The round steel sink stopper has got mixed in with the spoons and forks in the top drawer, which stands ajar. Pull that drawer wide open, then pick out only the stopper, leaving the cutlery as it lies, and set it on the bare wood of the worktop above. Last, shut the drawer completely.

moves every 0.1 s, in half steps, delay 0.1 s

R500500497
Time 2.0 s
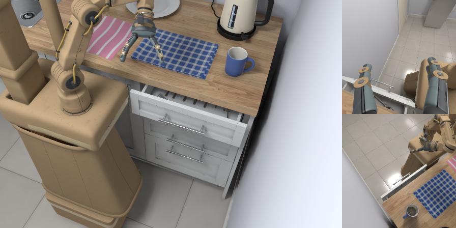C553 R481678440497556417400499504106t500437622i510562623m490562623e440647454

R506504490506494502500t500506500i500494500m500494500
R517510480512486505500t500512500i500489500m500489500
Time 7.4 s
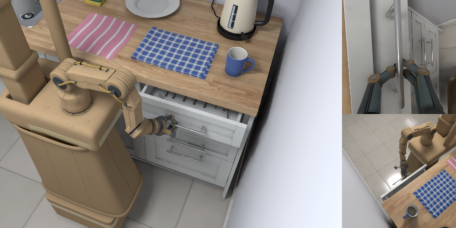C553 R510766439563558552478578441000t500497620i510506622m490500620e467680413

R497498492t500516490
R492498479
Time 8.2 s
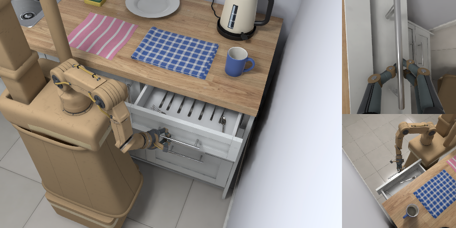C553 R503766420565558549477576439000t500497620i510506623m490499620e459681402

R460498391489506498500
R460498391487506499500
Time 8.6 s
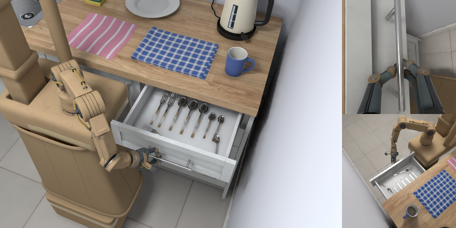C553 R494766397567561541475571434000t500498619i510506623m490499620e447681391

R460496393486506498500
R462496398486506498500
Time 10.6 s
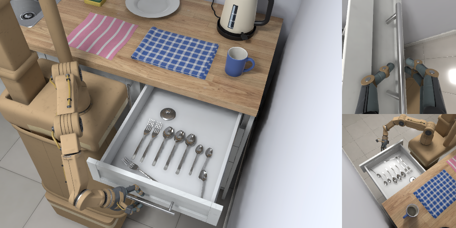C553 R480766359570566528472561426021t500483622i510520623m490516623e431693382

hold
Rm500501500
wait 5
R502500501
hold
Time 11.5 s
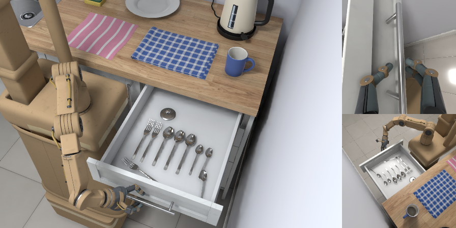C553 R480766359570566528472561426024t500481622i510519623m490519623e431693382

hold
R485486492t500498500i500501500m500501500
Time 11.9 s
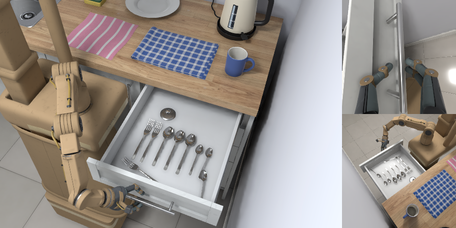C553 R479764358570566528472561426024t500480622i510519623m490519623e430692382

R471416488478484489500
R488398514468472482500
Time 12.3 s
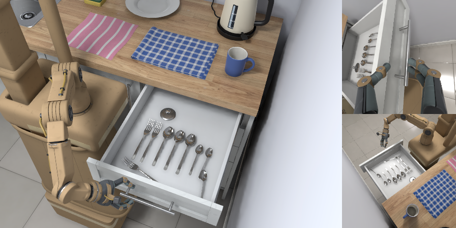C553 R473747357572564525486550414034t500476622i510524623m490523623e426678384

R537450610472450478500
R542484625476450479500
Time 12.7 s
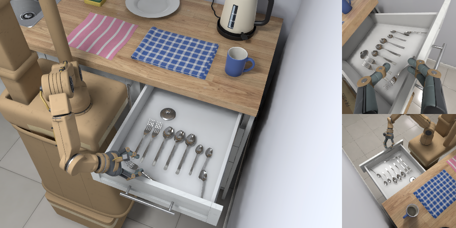C553 R479735379571560535523527407034t500475622i510524623m490523623e429662394

R530538627485454481500
R527544627483456483500
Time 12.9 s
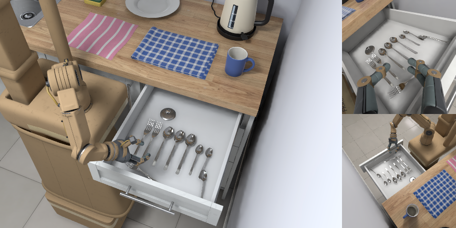C553 R483738394569558543540518410034t500475622i510524623m490523623e433661397

R523546629483458483500
R520544629485460484500
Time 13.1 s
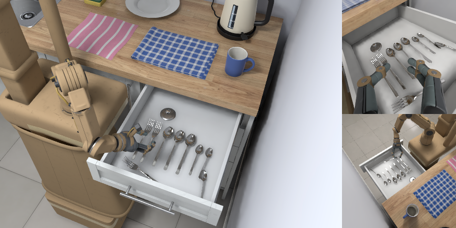C553 R487744411565557551559507419034t500475622i510524623m490523623e442663399

R520540626483460483500
R519540618483462483500
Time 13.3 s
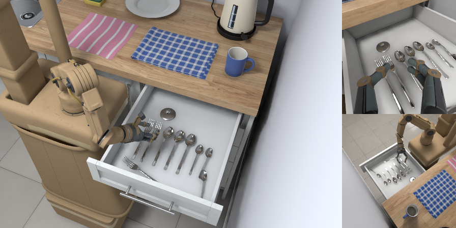C553 R489748425560556557570498428034t500475622i510524623m490523623e450665403

R519540602482468484500
R518534574485478487500
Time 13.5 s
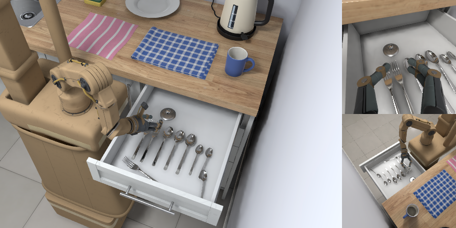C553 R490752435557556560577491436034t500475622i510524623m490523623e454667405

R514524547489486491500
R507514522
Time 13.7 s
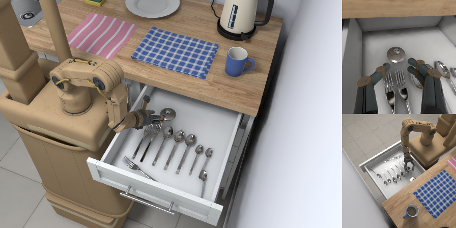C553 R492755444554557561581483444034t500475622i510524623m490523623e460670410

hold
R500500500501498498500
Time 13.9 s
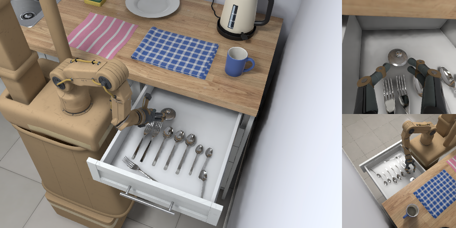C553 R493757447554558562582480447034t500475622i510524623m490523623e462671412

hold
R501500498500500500500
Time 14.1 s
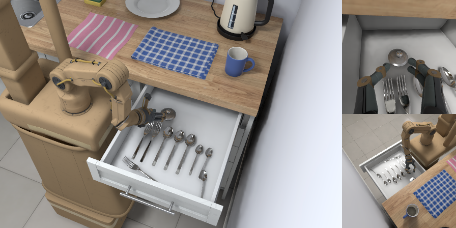C553 R493757447553557562583480447034t500475622i510524623m490523623e462671412

hold
hold
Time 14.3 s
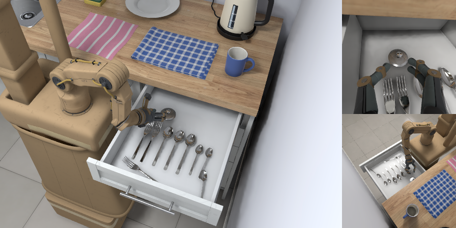C553 R494757447553557562583480447034t500475622i510524623m490523623e462671412

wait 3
R498500496
hold
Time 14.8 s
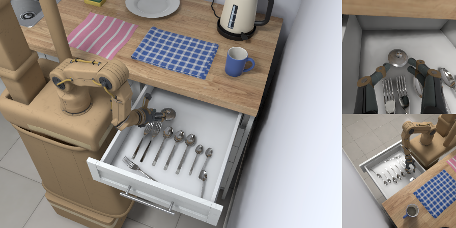C553 R493757447553557562583480447034t500475622i510524623m490523623e462671412

hold
hold
R509508511
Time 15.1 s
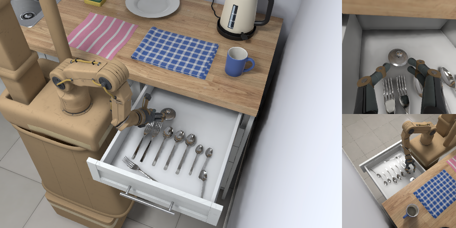C553 R493757447553557562583480447034t500475622i510524623m490523623e462671412

R520518523
R527526529
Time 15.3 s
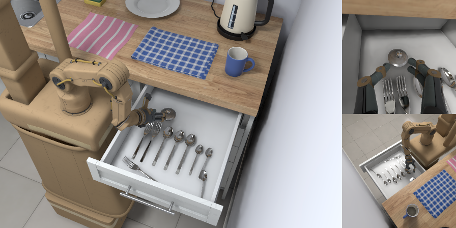C553 R495758449553557562583480447034t500475622i510524623m490523623e464673415

R529530531
R523526525
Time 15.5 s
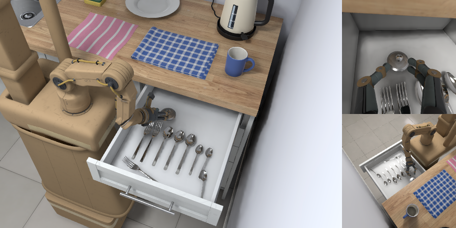C553 R497761451553557562583480447034t500475622i510524623m490523623e466675416

R517518520t500503500i500498500m500497500
R514514515t500504500i500496500m500496500
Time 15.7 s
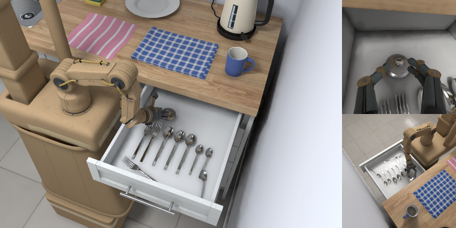C553 R500764455553557562583480448034t500475622i510524623m490523623e469678420

R511514512t500504500i500496500
R506508505t500504499m500497499
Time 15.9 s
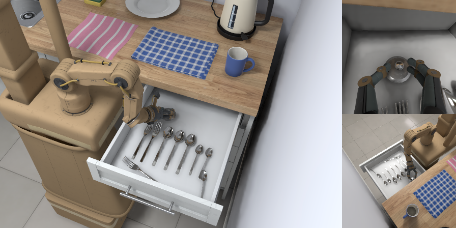C553 R502765457553557562583480447030t500478622i510522623m490521623e470680422

R503502500t500501500m500499500
Rt500503500i500498500m500498500
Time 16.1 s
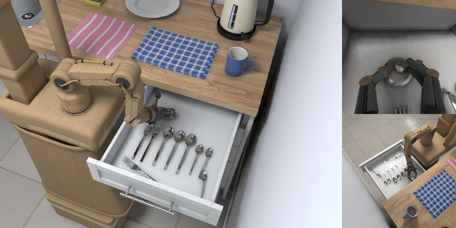C553 R502767458553557562583480447026t500480622i510520623m490520623e471681423

Rt500502500
Rt500504500i500493500m500493500
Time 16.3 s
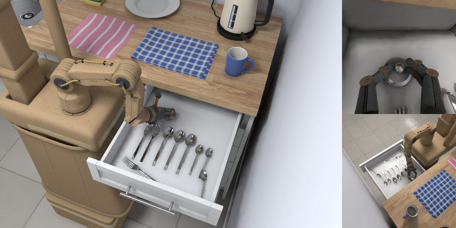C553 R502767458553557562583480447023t500481622i510519623m490519623e471681423

Rt500504500i500491500m500496500
Rt500504500i500496500m500495500
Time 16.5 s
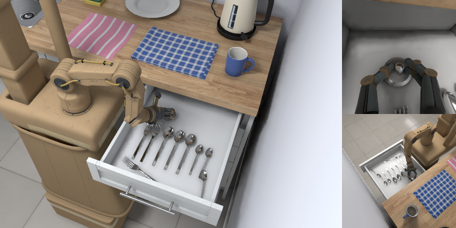C553 R502767458553557562583480447018t500483622i510516623m490516623e471681423

Rt500502500i500495500m500501500
Rt500504499i500498499m500496499
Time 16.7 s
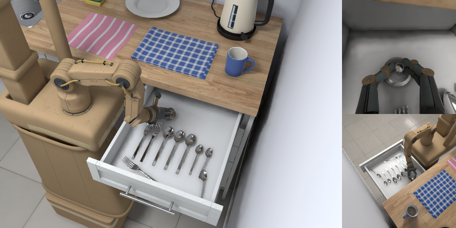C553 R502767458553557562583480447015t500485622i510513623m490515623e471681423

Rt500509496i500495497m500492497
Rt500513495i500493497m500488496
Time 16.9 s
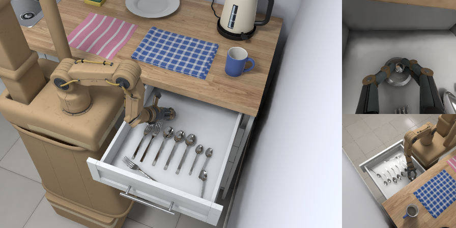C553 R502767458553557562583480447013t500485622i510511622m490515623e471681423

Rt500511495
Rt500511496i500495499m500487496
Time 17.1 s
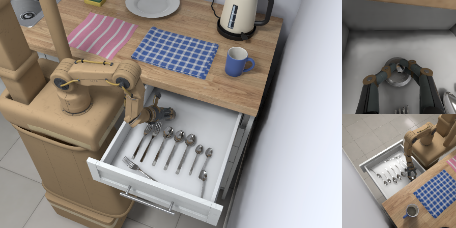C553 R502767458553557562583480447009t500487621i510507620m490515623e471681423

Rm500486495
Rm500485495
Rt500511495
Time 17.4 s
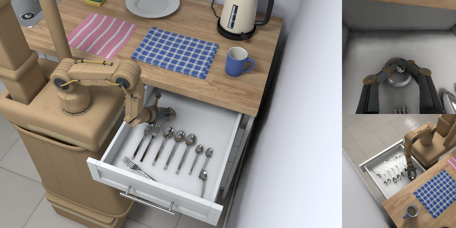C553 R502767458553557562583480447008t500488621i510504620m490515623e471681423

R501498498
R500484497
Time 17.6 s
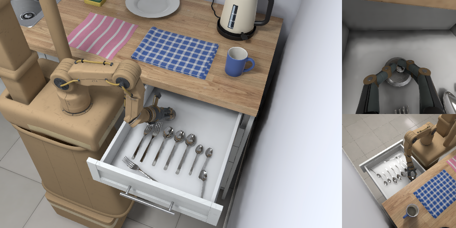C553 R502766458553557562583480447008t500488621i510504620m490515623e471681423

R500470494
R508452485502500501500t500510496m500484494
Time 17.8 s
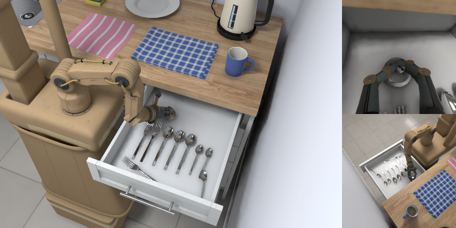C553 R502764457553558562583480447007t500488621i510504620m490516624e470679423

R518438476
R533426462501502498500
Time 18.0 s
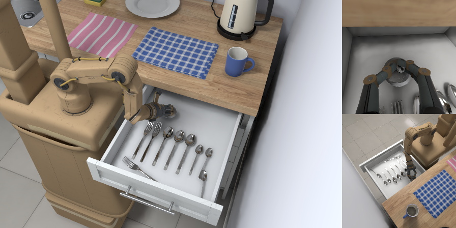C553 R503758456553558562583481447007t500488621i510504620m490516624e468674422

R548418452501506498500
R556414451501508498500
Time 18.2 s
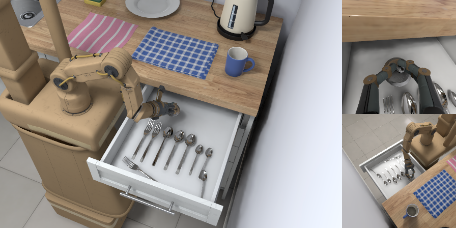C553 R508750451554557562582480446007t500488621i510504620m490516624e464668421

R558412458500510497500
R562412472500510497500
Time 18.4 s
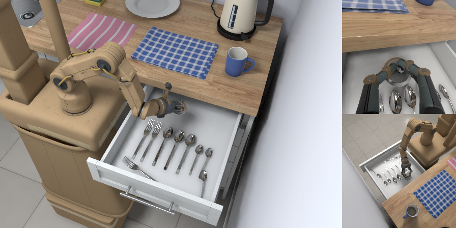C553 R514740446556557560580480444007t500488621i510504620m490516624e460662421

R570416487501510498500
R580430512501510498500
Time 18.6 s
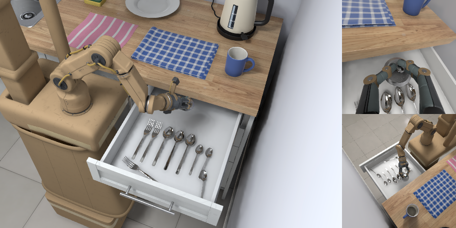C553 R521731444558557558578479441007t500488621i510504620m490516624e457658423

R587448534501508498500
R590470555503508500500
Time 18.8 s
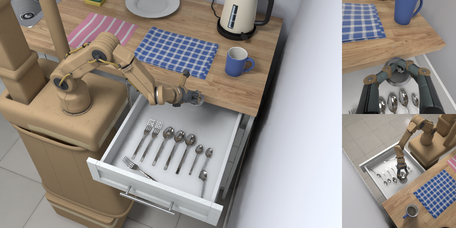C553 R530724446560558556576479439007t500488621i510503620m490516624e456657425

R586490565503508500500i500501500m500483493
R572506563501508498500
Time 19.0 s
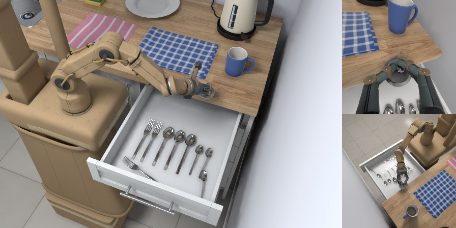C553 R540721453561558554575480437007t500488621i510503620m490516624e460659429

R555518556501506498500
R532524539501504498500
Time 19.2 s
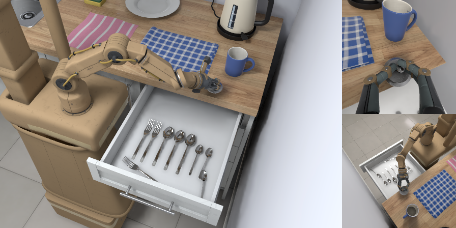C553 R547722459563558553573480435007t500488621i510504620m490516624e464664433

R516526522
R506526511
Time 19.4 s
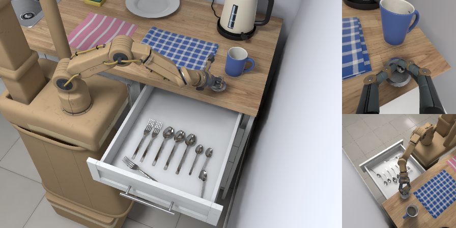C553 R550725463563557552572480434007t500488621i510504620m490516624e467667435

R500522506t500507497m500487495
R499514502t500502499m500495499
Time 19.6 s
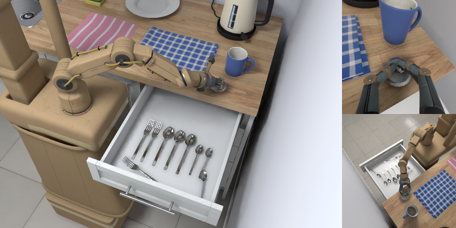C553 R551728464563557552572480434007t500488621i510504620m490516624e468669436

Rt500499500m500501500
Rt500499500i500502500
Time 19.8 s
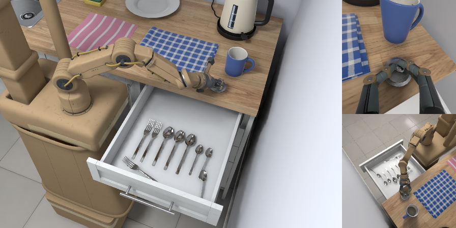C553 R551729464564557552572480434009t500487621i510504620m490516624e468670436

Rt500499500i500503500m500502500
Rt500498500i500503501m500502500
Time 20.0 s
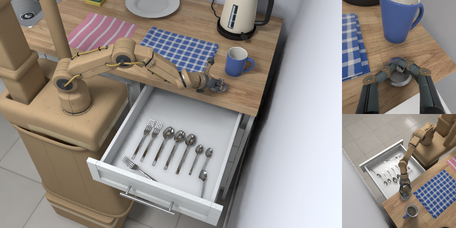C553 R551729464564557552572480434011t500486622i510505620m490517624e468670436

Rt500494500i500509501m500505499
Rt500493500i500512502m500505499
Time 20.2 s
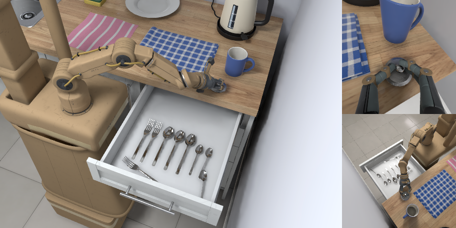C553 R551729464564557552572480434014t500485622i510507620m490519624e468670436

Ri500512502m500503499
Rt500496501m500501500
